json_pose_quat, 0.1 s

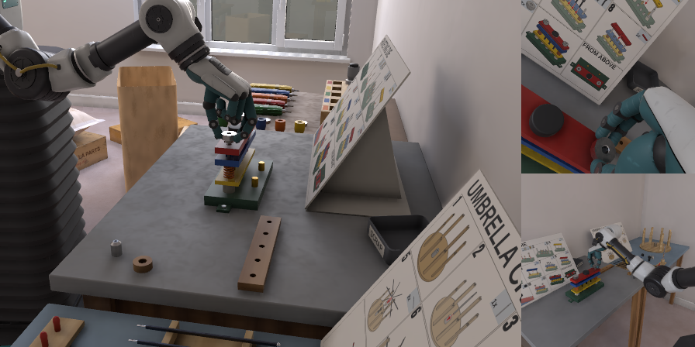R 632 -432 935, -1 0 -100, 99 -17 -1, 20, tips 15 29 124, 24 64 126, 6 64 126, -9 40 59, -21 40 53. Base. Camera 675 -1300 1232, 2 92 -40, 100 -1 3
{"arm": {"position": [0.632, -0.432, 0.935], "rotation": [0.003, -0.764, -0.646, 0.001], "gripper": 0.020, "thumb": [0.015, 0.029, 0.124], "index": [0.024, 0.064, 0.126], "middle": [0.006, 0.064, 0.126], "ring": [-0.009, 0.040, 0.059], "little": [-0.021, 0.040, 0.053]}, "base": [0.000, 0.000, 0.000]}

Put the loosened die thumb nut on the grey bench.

{"arm": {"position": [0.627, -0.437, 0.956], "gripper": 0.005, "thumb": [0.016, 0.043, 0.120], "index": [0.023, 0.056, 0.123], "middle": [0.006, 0.057, 0.122], "ring": [-0.010, 0.040, 0.057], "little": [-0.021, 0.041, 0.052]}}
